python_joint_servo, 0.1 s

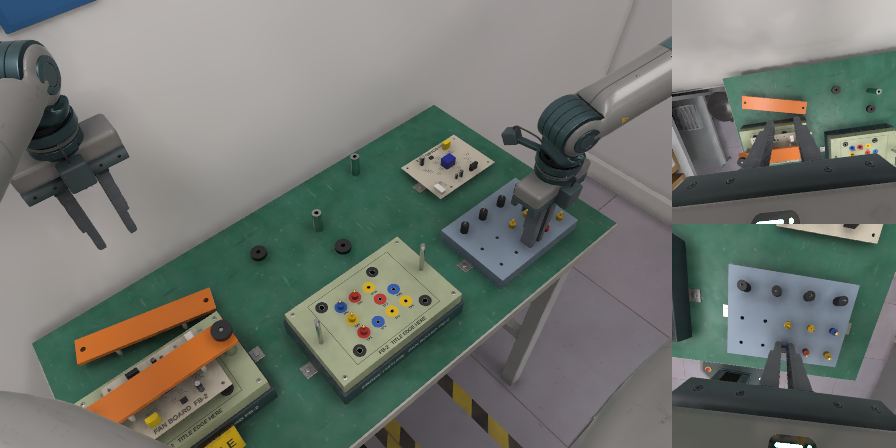R joints 104 57 -122 135 -99 70 -107, 429 -284 42, 0 0 -100, 6 -100 0, 10. L joints 111 41 -103 76 104 -94 38, 697 334 260, 0 0 -100, 6 -100 0, 35. Torso joints 660. Base. Camera 106 295 819, 56 -31 -77, -56 -83 -7
right.servo_j([1.812, 0.999, -2.125, 2.351, -1.730, 1.229, -1.863])
right.gripper.move(0.010)
left.servo_j([1.929, 0.713, -1.799, 1.331, 1.823, -1.639, 0.659])
left.gripper.move(0.035)
torso.move(0.660)
base.move(0.000, 0.000, 0.000)

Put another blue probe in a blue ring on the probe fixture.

right.servo_j([1.833, 0.999, -2.125, 2.357, -1.711, 1.235, -1.864])
right.gripper.move(0.000)
left.servo_j([1.928, 0.714, -1.800, 1.332, 1.823, -1.638, 0.659])
